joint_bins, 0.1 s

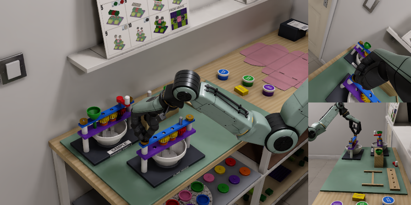R joints -34 23 104 -25 -98 32, 609 273 178, 0 -1 -100, 99 -14 0, 0, tips 20 53 146, 30 67 149, 8 66 148, -14 51 69. Torso joints 723. Base. Camera 115 1134 1000, 39 -72 -57, -87 -49 3

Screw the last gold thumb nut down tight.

128 128 128 128 127 127 13 128 128 128 128 128 128 128 128 128 128 128 128 128 128 128 128
